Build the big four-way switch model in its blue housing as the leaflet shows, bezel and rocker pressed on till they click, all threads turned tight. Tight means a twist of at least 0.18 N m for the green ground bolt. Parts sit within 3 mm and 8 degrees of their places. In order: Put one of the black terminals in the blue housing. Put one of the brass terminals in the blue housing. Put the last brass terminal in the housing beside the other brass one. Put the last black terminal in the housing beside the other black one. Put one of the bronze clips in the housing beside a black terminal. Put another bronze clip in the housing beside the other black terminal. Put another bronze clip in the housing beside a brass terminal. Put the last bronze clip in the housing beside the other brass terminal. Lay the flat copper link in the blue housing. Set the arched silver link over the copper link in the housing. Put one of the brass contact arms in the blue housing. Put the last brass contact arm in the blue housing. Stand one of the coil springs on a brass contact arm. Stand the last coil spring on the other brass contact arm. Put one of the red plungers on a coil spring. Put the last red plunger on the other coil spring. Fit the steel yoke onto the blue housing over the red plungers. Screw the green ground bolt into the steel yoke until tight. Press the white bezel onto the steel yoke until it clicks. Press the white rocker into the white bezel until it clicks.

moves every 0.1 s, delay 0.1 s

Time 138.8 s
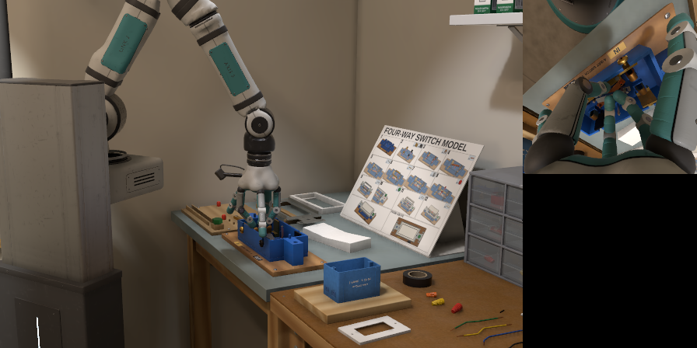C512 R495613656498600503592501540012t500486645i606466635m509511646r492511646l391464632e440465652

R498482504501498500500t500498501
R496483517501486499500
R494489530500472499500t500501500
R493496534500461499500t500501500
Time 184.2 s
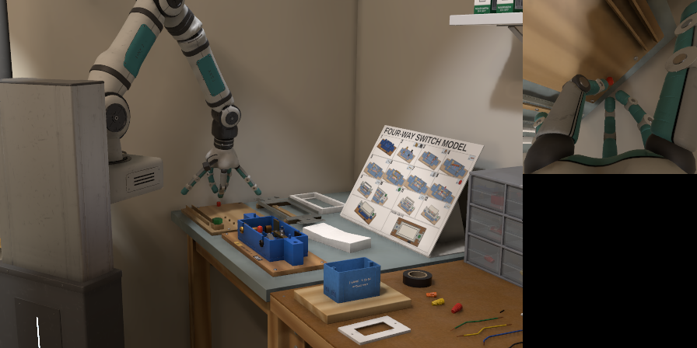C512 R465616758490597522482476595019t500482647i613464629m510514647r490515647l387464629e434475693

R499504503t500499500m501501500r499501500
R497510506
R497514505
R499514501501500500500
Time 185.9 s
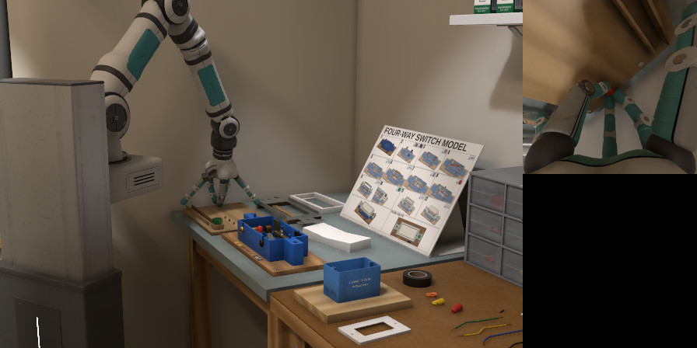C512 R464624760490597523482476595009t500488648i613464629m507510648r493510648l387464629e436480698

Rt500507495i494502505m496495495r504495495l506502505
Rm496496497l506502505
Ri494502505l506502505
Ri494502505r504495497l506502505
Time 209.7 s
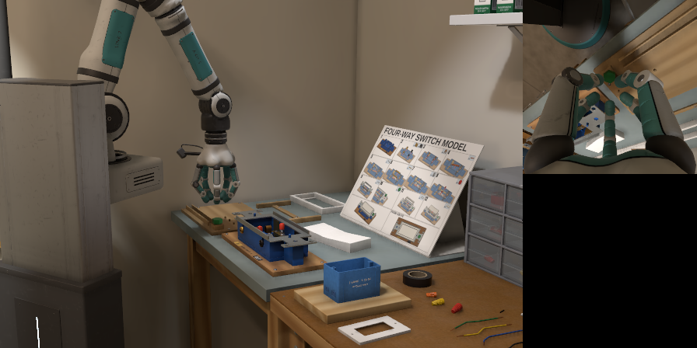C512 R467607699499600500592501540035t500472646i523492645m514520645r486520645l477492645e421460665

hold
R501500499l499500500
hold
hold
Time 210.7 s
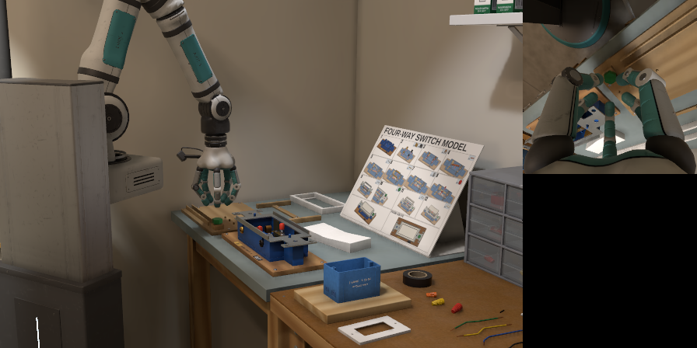C512 R467609698500600500592500540041t500471646i528491646m517523646r483523646l473491646e423461666

R500526499
R500519499
R500511499
R499504499
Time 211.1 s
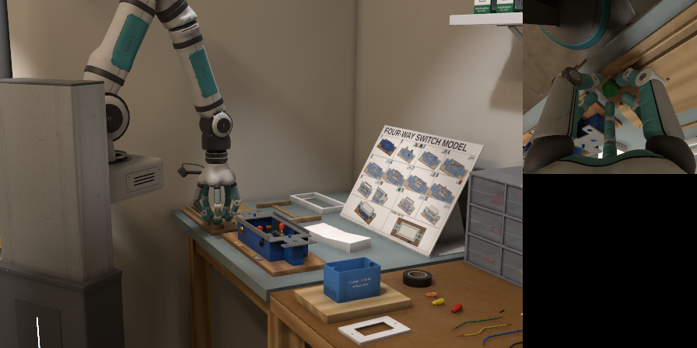C512 R467620698500600500592500539041t500471646i528491646m517523646r483523646l473491646e432465673

hold
hold
hold
Rt500503500i498501500m498497500r502498500l503501500
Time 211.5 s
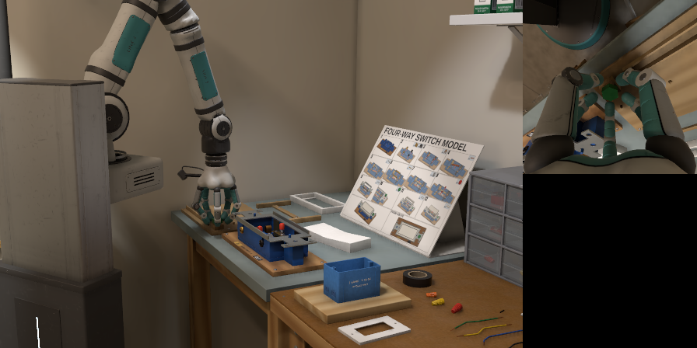C512 R467621698500600500592500539041t500471646i528491646m517523646r483523646l473491646e433466674

Rt500504500i496501500m497496500r503496500l504501500
Rt500504500
Rt500504500i496501500m497496500r503496500l504502500
Rt500504500i496501500m497496500r503496500l504502500
Rt500504500i496501500m497496500r503496500l504502500
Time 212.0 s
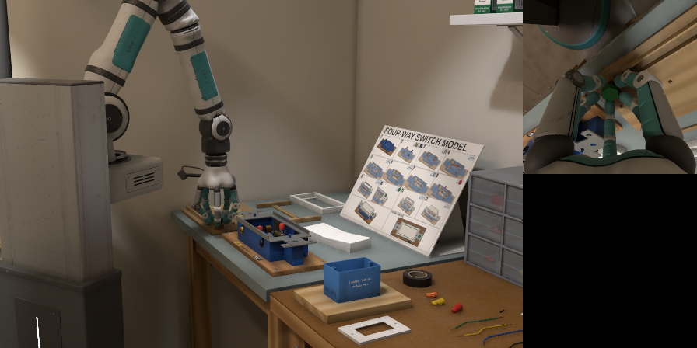C512 R467621698500600500592500539031t500476646i524492646m514519647r486519647l477492646e433466674

Rt500504500i496501500m497496500r503496500l505501500
Rt500504500i496502500m497496500r503496500l505501500
Rt500502500i496502500m500500499r500500499l505501500
Rt500499500i498501500r500500499l500500499
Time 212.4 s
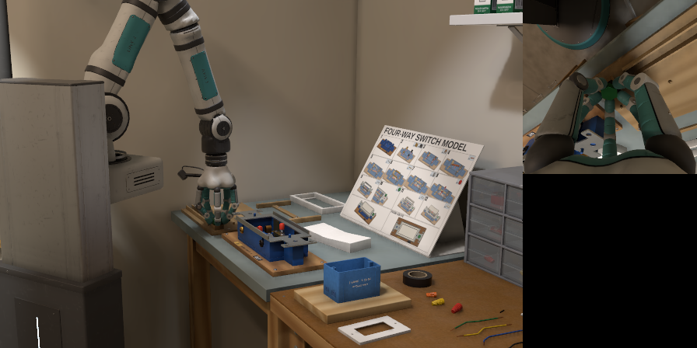C512 R467621698500600500592500539024t500479647i520493646m512516647r488516647l480494647e433466674

Rt500504498i494502497m495493496r505493496l507502496
Rt500509496i489503494m490487493r509487493l512504493
Rt500512494i484505490m488484490r512484490l517506490
hold
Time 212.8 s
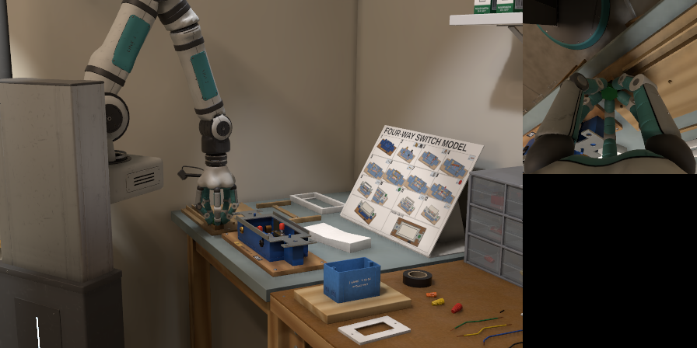C512 R467621698500600500592500539022t500480646i519494646m511515647r489515647l482494646e433466674

R500494499i485506491
R500484499
R502471496500497500500
R505459490500490500500
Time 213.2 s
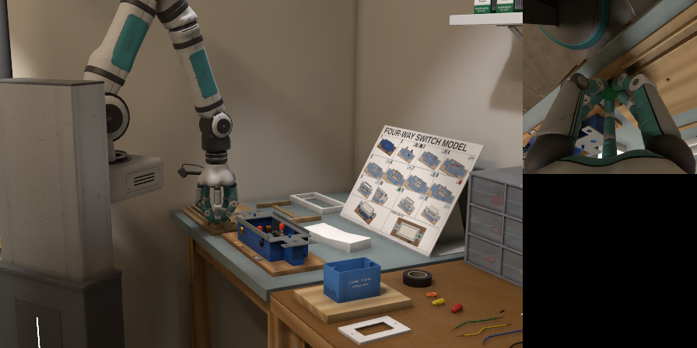C512 R467619698500600500592500539021t500481646i518494646m511514647r489514646l482494646e431464672

R511461481500481500500
R519476471500472500500
R524489464500466500500
R526495462500464500500
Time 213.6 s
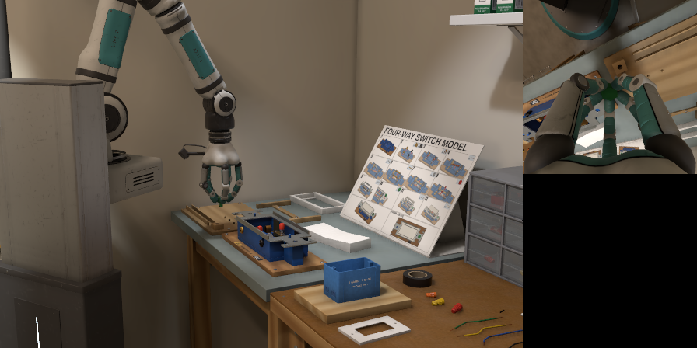C512 R472604691500600500579500562021t500481646i518494646m511514647r489514646l482494646e420459661

R526498461499464500500
R526500460499464500500
R527500459499464500500
R527499458499463499500i486506492m488486490l516505491
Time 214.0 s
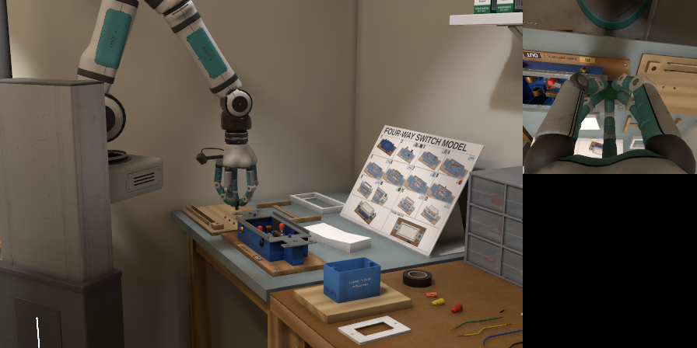C512 R483603674500600501536499593021t500481646i518494646m511514647r489514646l482494646e424460657

R528499458499462499500
R528500457499461499500
R528500457499461500500
R528500457499461500500
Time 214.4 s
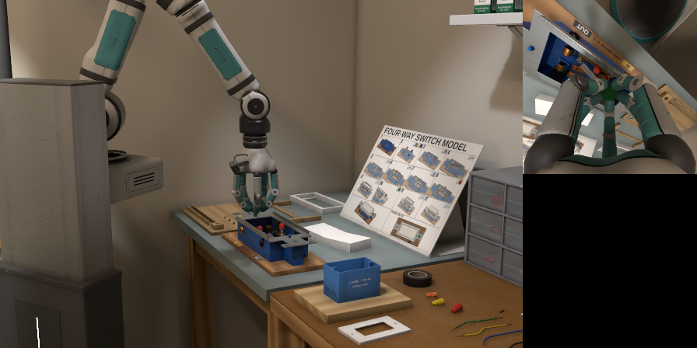C512 R495603656500600501480499598021t500481646i518494646m511515647r489514646l482494646e430461652

R529500456499460499500
R529499455500460499500
R529499455500464500500
R528500457499469500500i487505492m488485489r512487490
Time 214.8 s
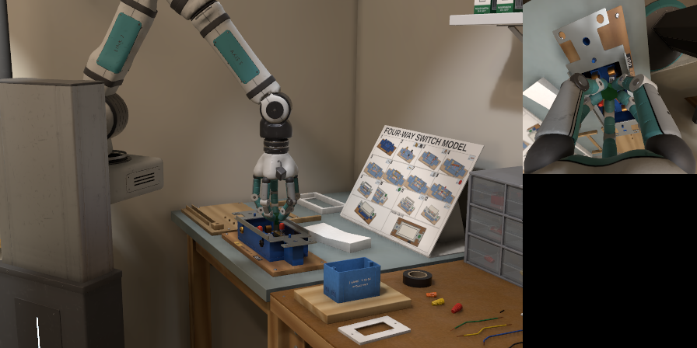C512 R509602635499600501424499565021t500481646i518494646m511515647r489514646l482494646e441466643

R520506469499481499500
R510511483499492499500
R504509494
hold
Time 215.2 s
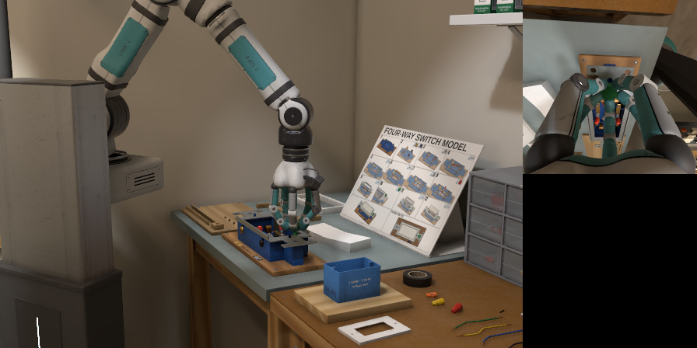C512 R516605624499600501411499546021t500481646i518494646m511514646r489514646l482494646e447470640

R499499500
hold
hold
R499499501
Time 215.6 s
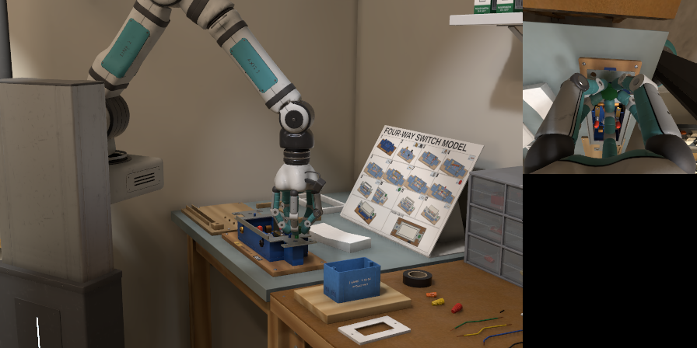C512 R517606623500600500411500545021t500481646i518494646m511514646r489514646l482494646e448470639

R499499502
R498499502
hold
hold
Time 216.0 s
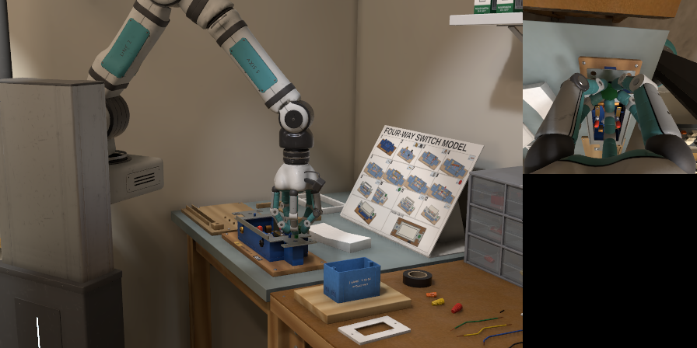C512 R516606624500600500411500546021t500481646i518494646m511514646r489514646l482494646e447470639

R498501501500500502500
R498502502500500503500
R499503501
R499504500
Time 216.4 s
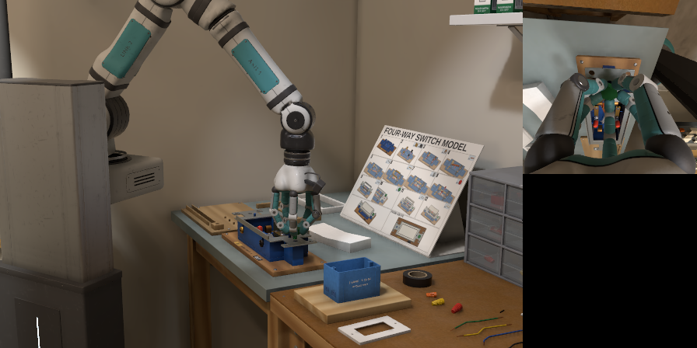C512 R516607624497600500411497546021t500481646i518494646m511514646r489514646l482494646e448471640

R499504500i487505493m487485489r513487490l515505492
R499504500
R499504500
R499503500
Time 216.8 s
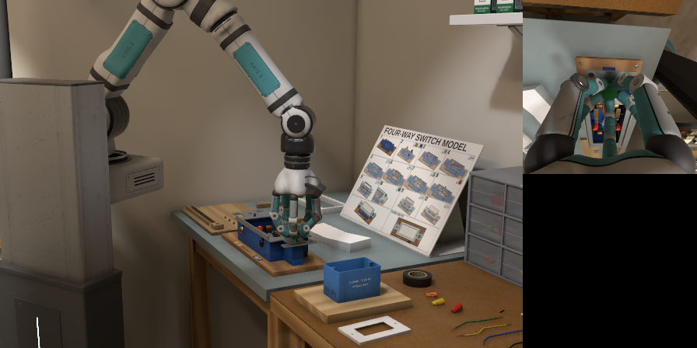C512 R516609624497600500411497546021t500481646i518493646m511514646r489514646l482494646e450472639

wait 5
R498499500
hold
hold
R498499500500523501500i488506494r512486490
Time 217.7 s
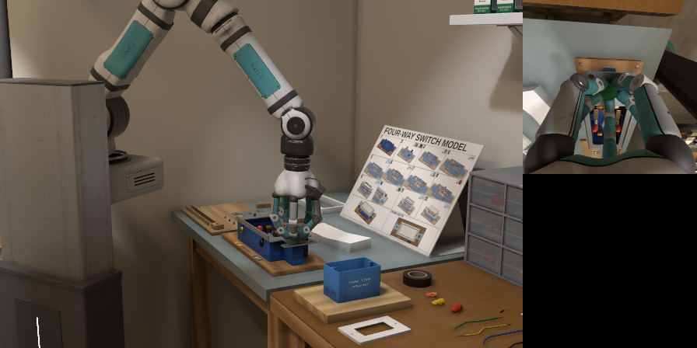C512 R516610624497600500411498546021t500481646i518493646m511514646r489514646l482494646e450472639

R499500500500546501500
R499500500500555500500
R499499500500556500500
R499500500501556500500
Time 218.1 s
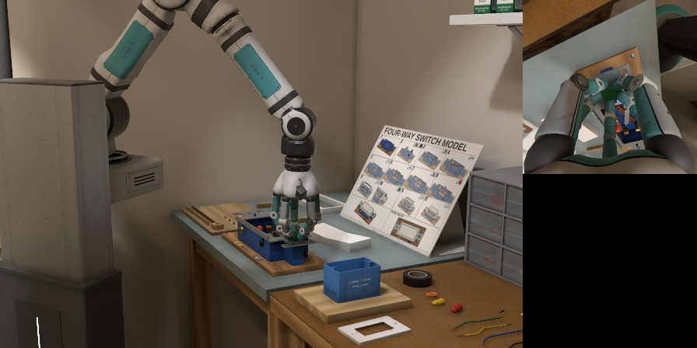C512 R516610624497600501447497585021t500481646i518494646m511514647r489514646l482494646e450472639

R499500500501556500500
R499499500500555500500m487484488l515504492
R499500500500553500500
R499500500500553500500
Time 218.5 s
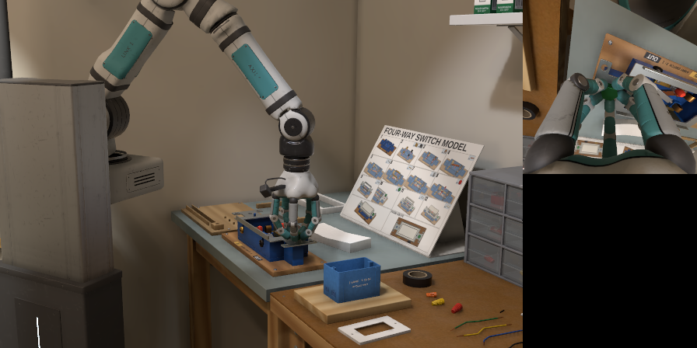C512 R517610624500600503527497596021t500481646i518494646m512514647r489514646l482494646e450472638

R499499500500553500500
R499500500500552500500
R499500500501551500500
R499499500501551500500
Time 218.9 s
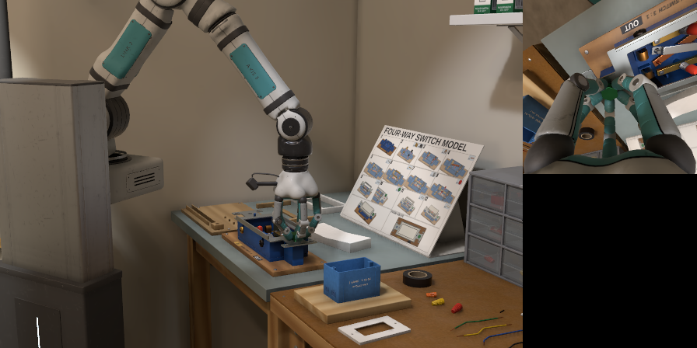C512 R517610624502600502587497549021t500481646i518494646m512514647r489514646l483494646e449472638

R499500500500550500500
R498500500500550500500
R498499500500549500500
R498500500500549500500m485484487r513486489
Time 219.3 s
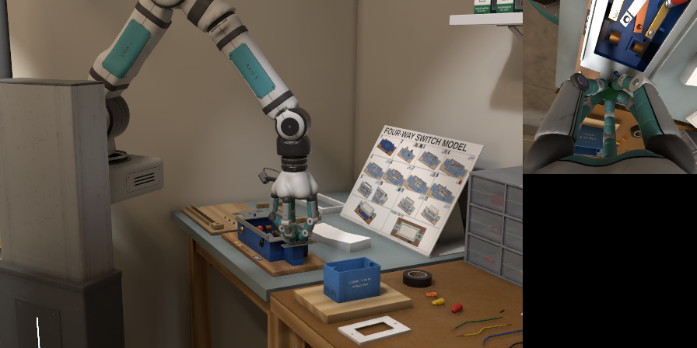C512 R517610623503600501597497476021t500481646i518494646m512514647r489514646l483494646e449471639

R498500500500548500500
R498499500500548499500
R498500500500549500500
R498500500500550500500
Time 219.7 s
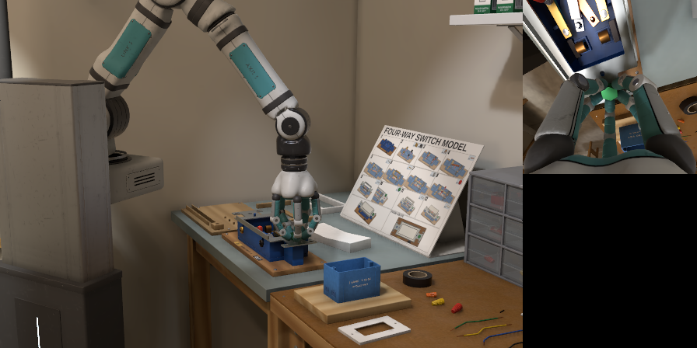C512 R516610623503600498548497413021t500481646i518494646m512514647r490515646l483494646e449471639

R498499500499551500500
R498499500499551500500
R498500500500551500500
R498500500500552500500
